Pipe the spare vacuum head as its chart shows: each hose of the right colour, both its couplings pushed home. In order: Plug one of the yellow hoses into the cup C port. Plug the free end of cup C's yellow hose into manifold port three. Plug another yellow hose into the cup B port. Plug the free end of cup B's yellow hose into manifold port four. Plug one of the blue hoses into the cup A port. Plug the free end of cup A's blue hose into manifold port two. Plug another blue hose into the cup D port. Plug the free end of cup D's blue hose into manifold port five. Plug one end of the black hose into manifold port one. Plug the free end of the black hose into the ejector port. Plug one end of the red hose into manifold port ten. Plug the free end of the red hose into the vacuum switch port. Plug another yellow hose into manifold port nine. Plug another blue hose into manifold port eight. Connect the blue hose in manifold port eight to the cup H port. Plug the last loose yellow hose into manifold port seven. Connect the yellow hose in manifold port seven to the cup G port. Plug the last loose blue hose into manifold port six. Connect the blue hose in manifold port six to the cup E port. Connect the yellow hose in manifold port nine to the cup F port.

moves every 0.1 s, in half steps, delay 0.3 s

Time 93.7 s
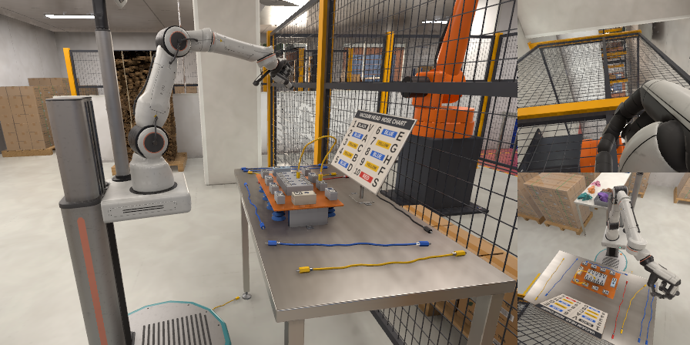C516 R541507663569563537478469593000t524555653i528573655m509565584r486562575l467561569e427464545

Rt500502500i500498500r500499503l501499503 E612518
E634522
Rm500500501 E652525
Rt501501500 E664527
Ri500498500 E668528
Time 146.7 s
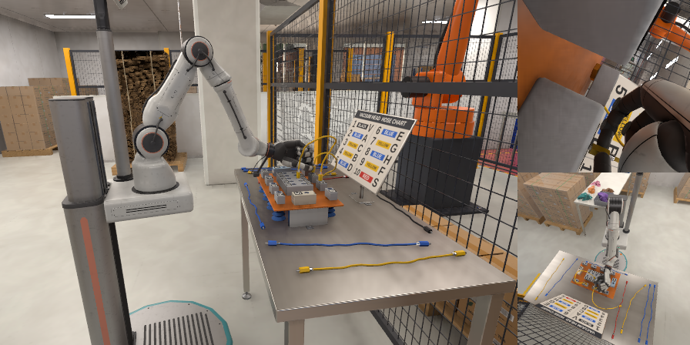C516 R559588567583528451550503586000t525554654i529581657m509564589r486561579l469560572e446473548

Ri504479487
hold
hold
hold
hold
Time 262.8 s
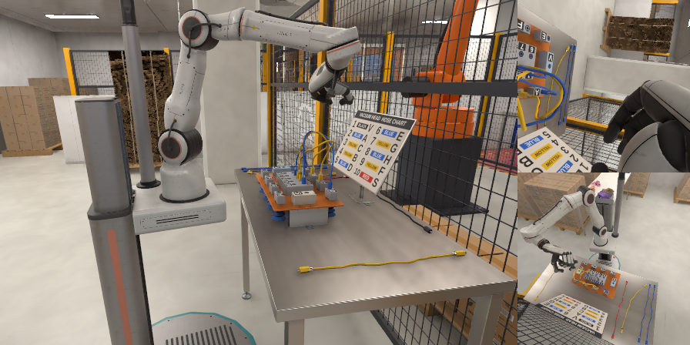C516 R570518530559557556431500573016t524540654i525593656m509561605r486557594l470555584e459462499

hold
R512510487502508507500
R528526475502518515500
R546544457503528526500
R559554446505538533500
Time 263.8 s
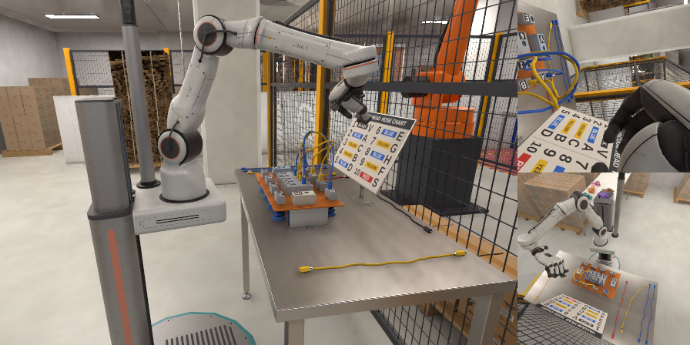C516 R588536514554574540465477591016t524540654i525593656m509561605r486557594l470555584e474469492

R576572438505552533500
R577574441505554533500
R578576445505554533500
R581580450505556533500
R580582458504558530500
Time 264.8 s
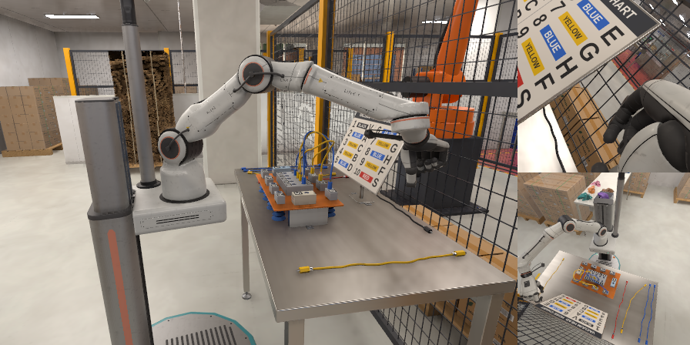C516 R627579486517597516567477570016t524540654i525593656m509561605r486557594l470555584e502494482

R536576498503552520500
R522558502500540515500
R511534505500526508500
R503514505
hold
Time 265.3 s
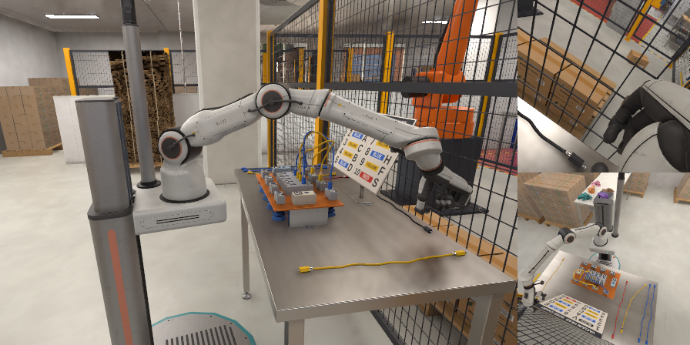C516 R640605483497598518597499524016t524540654i525593656m509561605r486557594l470555584e515514484

hold
R499496502498502499500
hold
R498506506
R497522512500504500500
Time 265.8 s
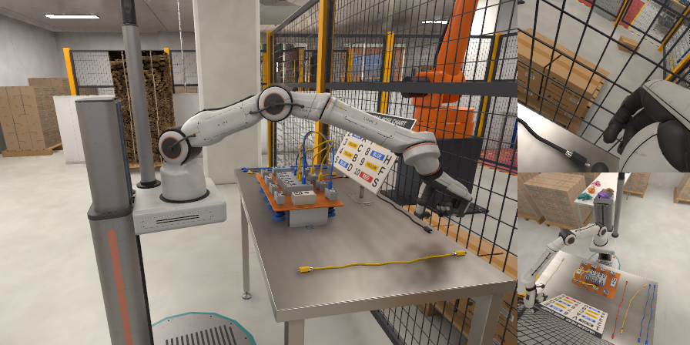C516 R641607483497598517598500519016t524540654i525593656m509561605r486557594l470555584e515514485

R497536518500506500500
R496544520
R496546520499504498500
R498540516
R497530512
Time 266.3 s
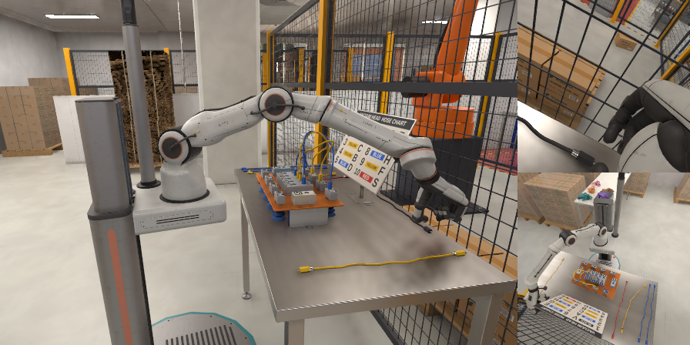C516 R641614486497598517599501515016t524540654i525593656m509561605r486557594l470555584e516515487

R496522507500500500500
R497514503
hold
hold
hold
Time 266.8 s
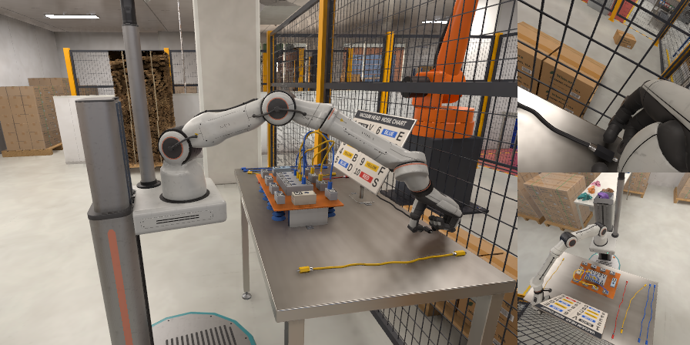C516 R640623489497598517599500514016t524540654i525593656m509561605r486557594l470555584e517517488

hold
R498498501
R497498503
Rt500499501
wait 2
Rt500504500i500496500
hold
Rt500504500i500496500
Rt500502500i500495500
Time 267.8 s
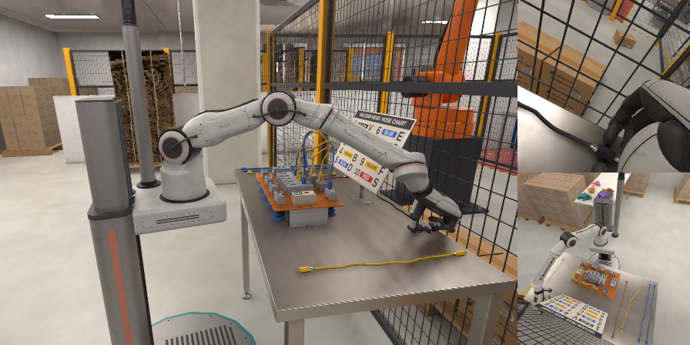C516 R640623489498599517599500514016t524540655i525593656m509561605r486557594l470555584e517518488

Rt500502500
Rt500502500i501495500
Rt500503500i501495500
Rt500503500i501495500
Rt500503500i500495500
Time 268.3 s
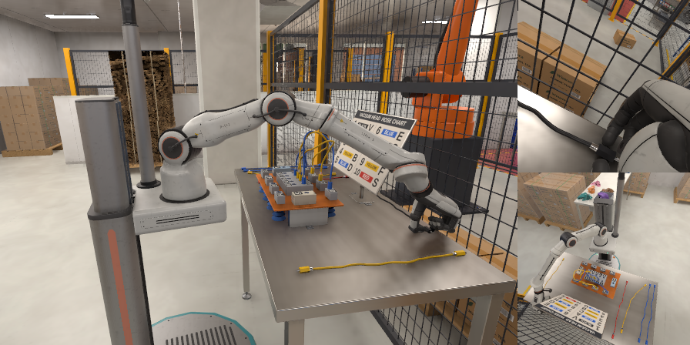C516 R640623489498598517599500514007t524545654i525587657m509561605r486557594l470555584e517518488

Rt500503500i500495500
Rt500499500i500499500
Rt500501499i500498498m500500499r500500499l500501499
Rt500502498i500497497m500500496r500500496l500501497
Rt501504498i501496498m500500495l501500496
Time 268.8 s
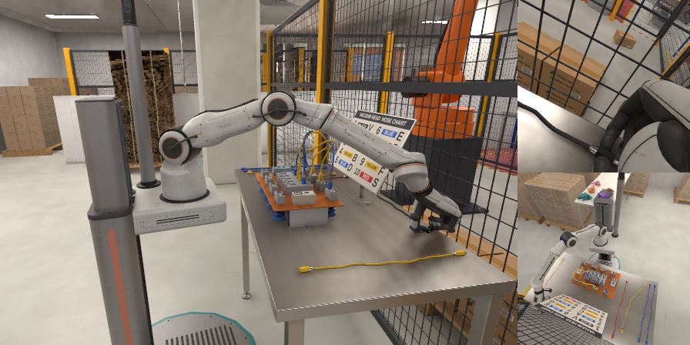C516 R640623489498598517599500514002t524548655i526581657m509561605r486557594l470555584e517517488

Rm500500495r500500496l501501496
Rt500504499m500500496r500500496l500501497
Ri500497499m500501496l500501497
Rr499501497
hold
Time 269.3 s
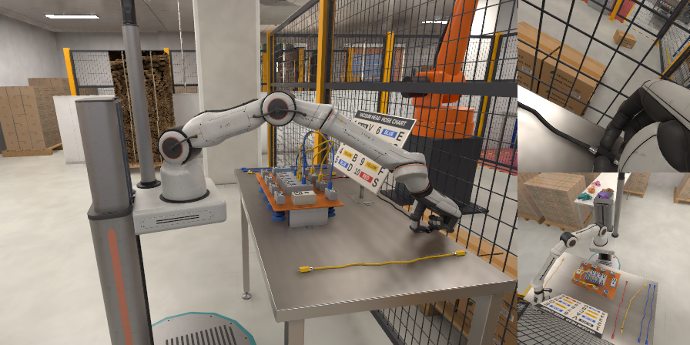C516 R640623489498598517599500514001t525549654i526580656m509562598r486557588l470557579e517518488

R496494499m500500501r499501500
R496490499m500500502r500501502l500500502
R498482501i501496499m500500503r500500502
R498478501m500500503r500500502l501499502
R494470498501502496500t501504499i501496499
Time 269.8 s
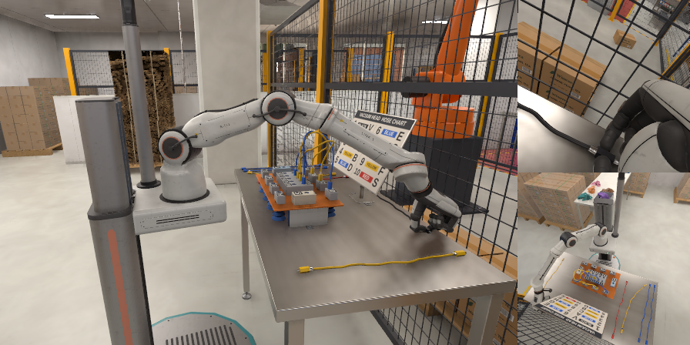C516 R640622489498598517599500514000t524550654i526580656m509562597r486558586l470557578e517517488

R486460492504508493500t501505499i501495498
R469454479507512491500t501506498
R448456462507516490500t501506498i501494497m500500499r500500499
R434466454507518491500t501507497i501493497l500500499
R429476451504518495500t501508497
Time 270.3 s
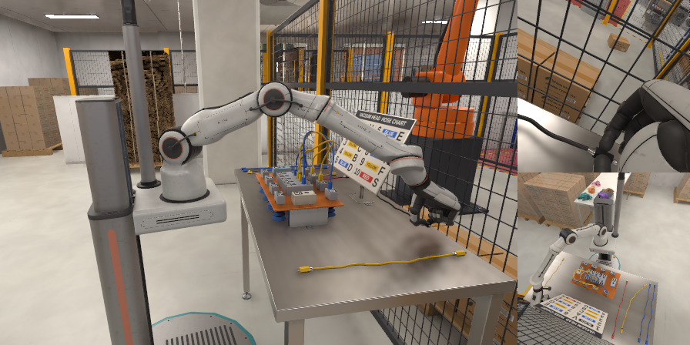C516 R639615488502598519599496510000t525551654i527579657m509562600r486558588l470556580e515511488

R426486452502516499500i501492496m500500499r500501499
R424492453502514501500t501509496i501491496l501501499
R421494455500514500500
R422496459499516502500t501510495i501490495m500500499r500500499
R420498461499516502500
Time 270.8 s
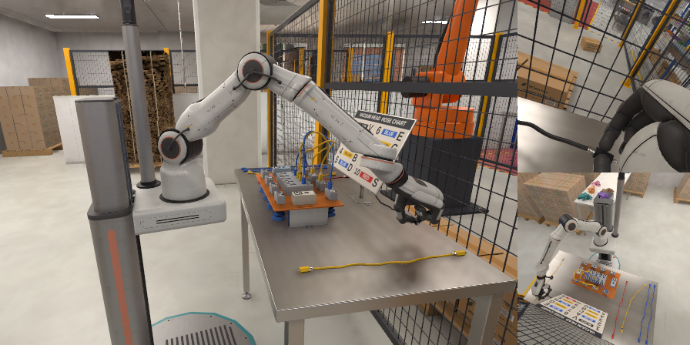C516 R619608474513597522599489491000t525551655i526579657m509562598r486558587l470557579e499489484

R419500462499514502500t501512495i502489494m500500498r500500499l500500499
R418500466499514504500
R415500472499514504500t501513494i502488493r499501498
R413500477499516504500
R413500484499516504500t502514493i503487492m500500499l501500499
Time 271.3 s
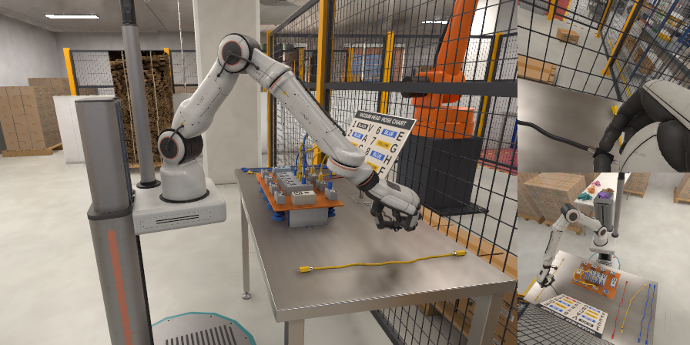C516 R601607463516597519597488478000t525551655i526579657m509562596r486558586l470557578e489480483

R414500488501514504500
R413500492501514504500
R414502496501516504500t501515492i502485491m500501499r500500499l500501499
R413504500500516506500
R415506501500518506500t502517491m500500498r500501498
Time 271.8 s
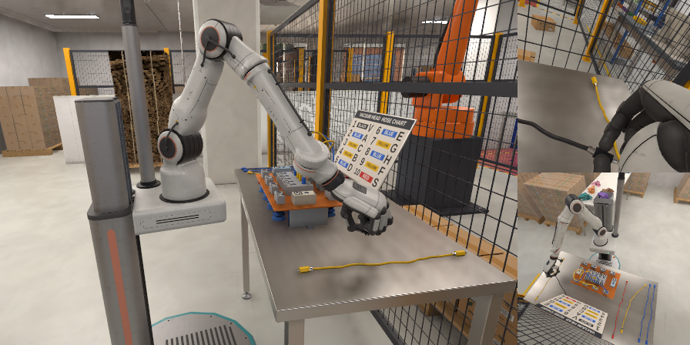C516 R577607457517597516592490463000t525551655i527579657m509562595r486559585l470557577e475471485

R416512503500518506500i503484490l501500499
R421520507500520506500
R429528507502522509500t502518491i504483490
R444534507503520511500
R467536505502516509500t502519490i504482489m500501499r500501499l500500499
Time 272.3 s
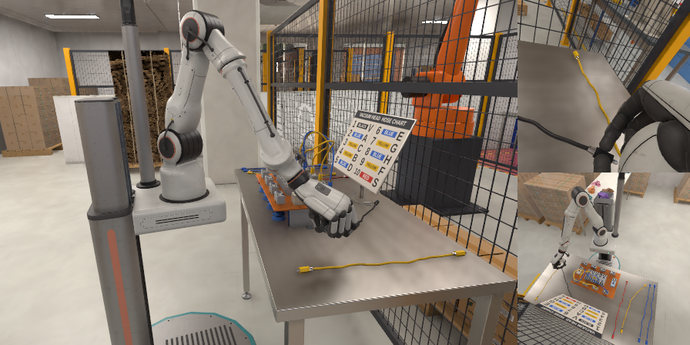C516 R552609457516598513584494445000t525551655i526579657m509562593r486560583l469558575e461464491

R487536502502510507500
R498532499501504504500t502520489i504481488m500501498r500501498
R501528498l501501499
R500522500t502516491i503485491m500501497r500501497l500501498
R500514500t501512494i502489494m500501497l500501498
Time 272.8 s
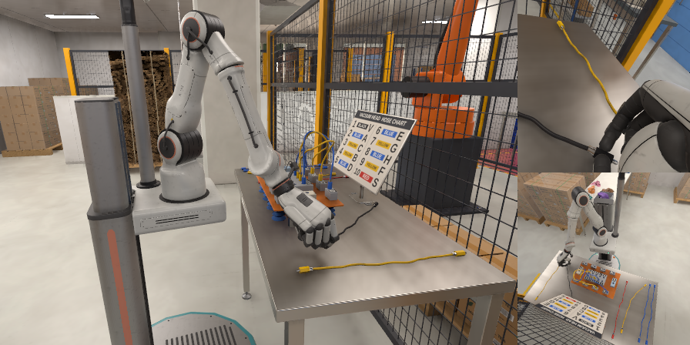C516 R542619458511598514576500435000t525551655i526579657m509563592r486560582l469558574e464465490

Rt501511494
Rt501512494
Rt501514493i502486492m500499500
Rt502517492i503484491
Rt501509496i502492496
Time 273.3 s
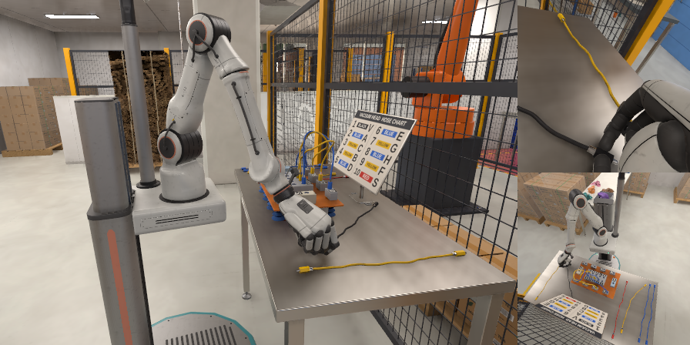C516 R543622457511598513576500435000t525551655i527579657m509565588r486561579l468559572e467467488

Rt499500500i499499500m500501500
Rt501499499i494502500
Rt501498500i498502500
Rt501498500i499503500
Rt501497500i499503500
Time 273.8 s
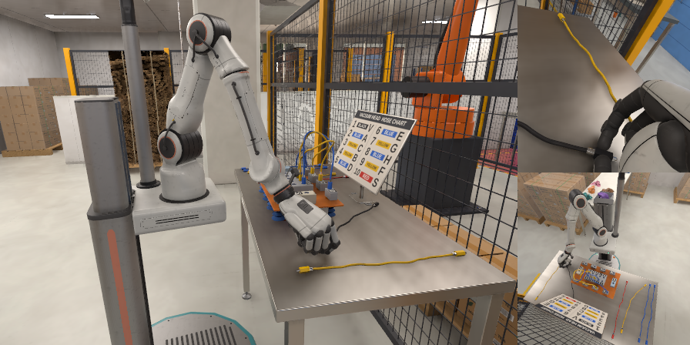C516 R543622458511598513576500435001t523550655i528579657m509565588r486561579l468559572e467467488

Rt500491500i498511500m500498506r500498505l501498504
Rt500490501i497514500m500499508
Rt500494500i498510500m500499508r500497510l501497508
Rt500498500i499503500m499500509l500499505
Rm499499508r500500505l500499503
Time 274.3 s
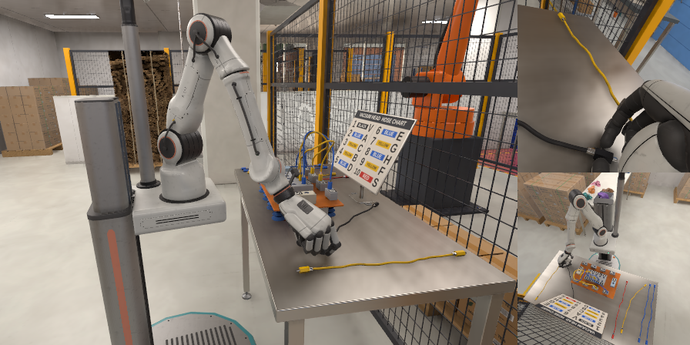C516 R543622458511598513576500435014t525541655i526591657m509563594r486559583l469558575e468467488

Rm500499506r500500503l501500502
Rr500500503l501500502
Rm500500502l501500502
Rr500499502l500500503
hold
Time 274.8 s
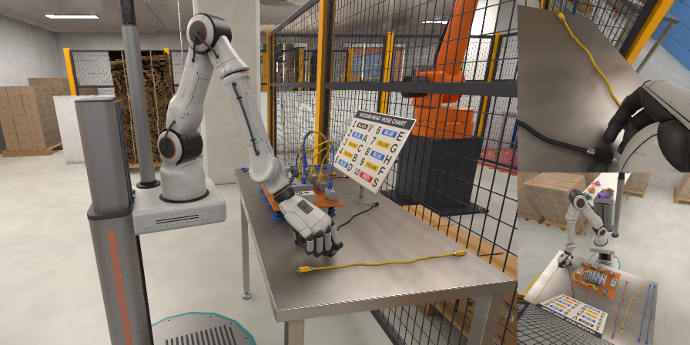C516 R543622458511598513576500435017t524539655i525594657m509562604r486558592l470556582e468467488

R498492499
R497478497
R495468496
R495464496
R497474497
R498488499
hold
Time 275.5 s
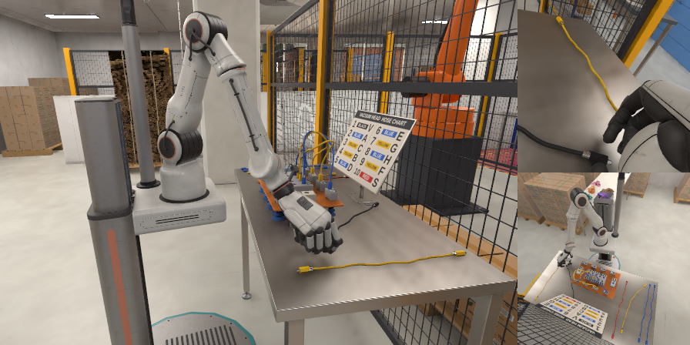C516 R542617457511598513576500435017t524539655i525594657m509562605r486557594l469556584e462464491

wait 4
R500500500
hold
hold
hold
B497498500
B488492500
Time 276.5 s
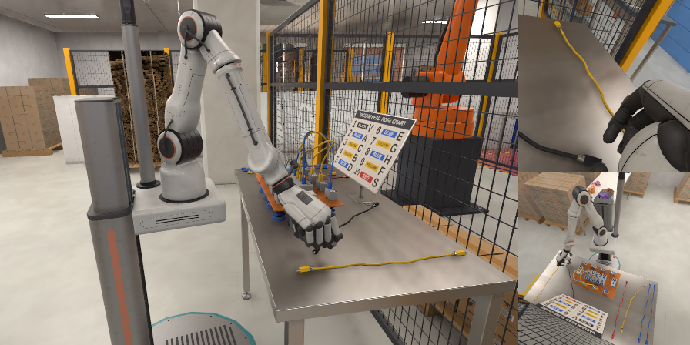C516 R542615457511598513576500435017t524539655i525594657m509562605r486557594l469556584e461464492

B475483500
B463476500
R497498497 B455471500
B453470499
B455471499
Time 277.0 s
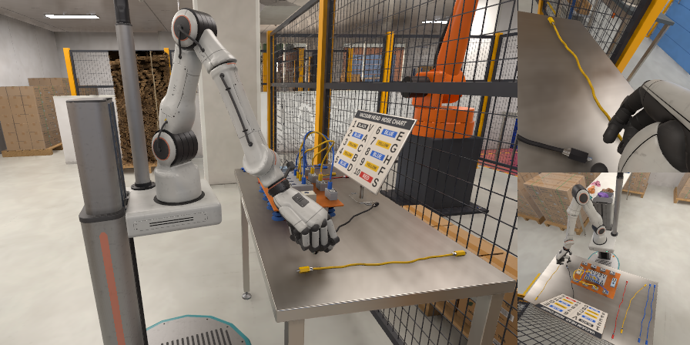C516 R535615447511599513576500435017t524539655i525594657m509562605r486557594l469556584e453464482

B460474500
B470480500
B482488500
hold
hold
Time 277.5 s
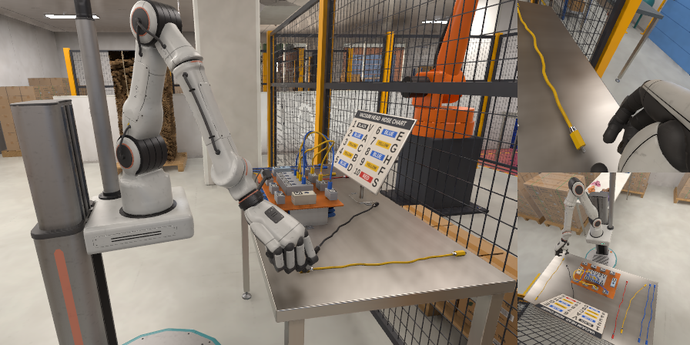C516 R518615426511598514576500435017t524539655i525594657m509562605r486557594l469556584e437464461

hold
hold
hold
hold
R499494502496492499500
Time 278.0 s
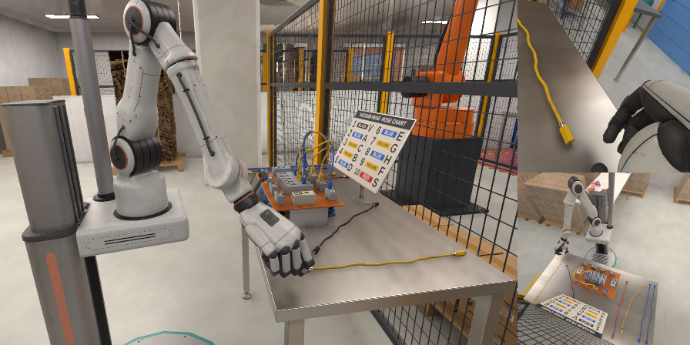C516 R517615425511598513576500435017t524539655i525594657m509562605r486557594l469556584e436464460

R501490502492480498500
R503486503488468497500
R506484508487460496500
R511482513487454496500
R515484519487450496500
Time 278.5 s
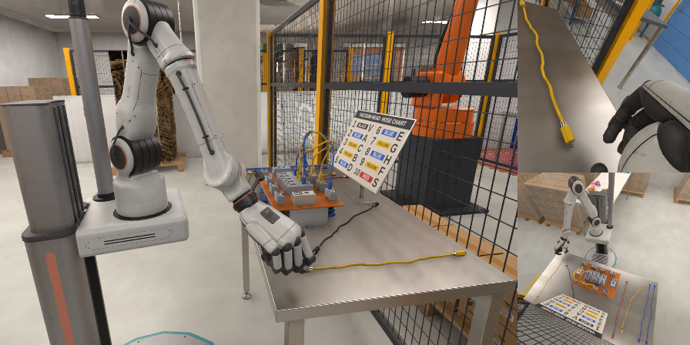C516 R518613425511599509584496446017t524539655i525594657m509562605r486557594l469556584e435463460

R521486522490448497500
R524486525492444498500
R527486529494438498500
R532486534496434499500
R535486539496432501500
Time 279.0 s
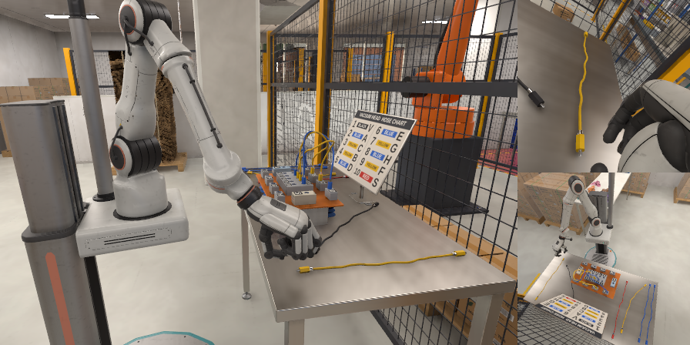C516 R523609430511599502599489493017t524539655i525594657m509562605r486557594l469556584e434464458

R536486541498430501500
R538488542499430504500
R538490542500430506500
R539490544500430508500
R537490544499432510500
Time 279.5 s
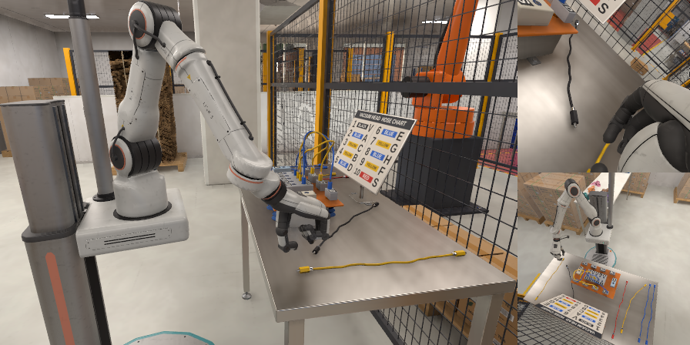C516 R532605440508600504584491554017t524539655i525594657m509562605r486557594l469556584e444468453

R537492544499432510500
R536494541499434510500
R534496541497434512500
R532498540496432513500
R528502539496432513500
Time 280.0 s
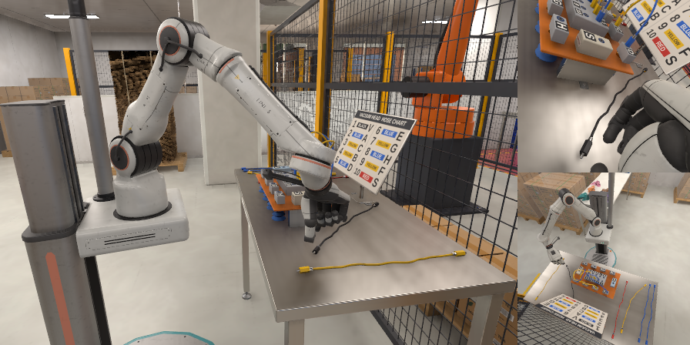C516 R541603451496600503534499594017t524539655i525594657m509562605r486557594l469556584e462479451

R525506536496432513500
R520508533496434513500
R517512530494434515500
R512516522494436515500
R508520517494438515500
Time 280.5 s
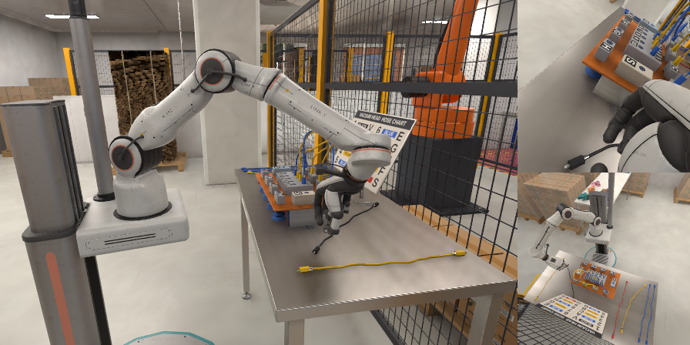C516 R548604460486599492470503595017t524539655i525594657m509562605r486557594l469556584e481497457

R501518511494450513500
R500514508495464511500
R499508504496478507500
hold
hold
